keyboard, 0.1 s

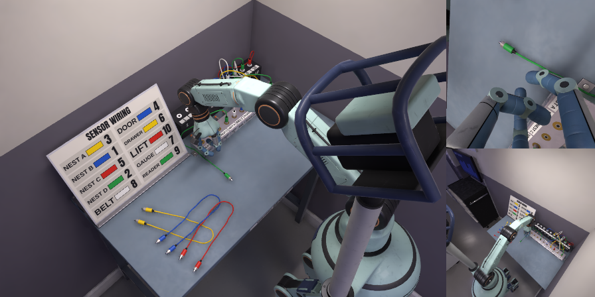R -21 1157 847, 31 90 -30, -56 43 71, 26, tips 0 28 102, 15 8 147, -15 8 146. Base. Camera 1240, 0 80 60, 100 0 0

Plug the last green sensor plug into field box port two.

> d2 f8 s7 k3 q1 l2
